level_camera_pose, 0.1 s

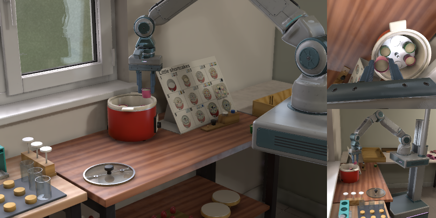R -63 482 1722, 1 100 0, -98 1 17, 34. Base. Camera 1343, 0 31 95, 100 1 0
R484620681501600500402501517034 B500500500

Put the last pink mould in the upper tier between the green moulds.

R473621676501600500401501511032
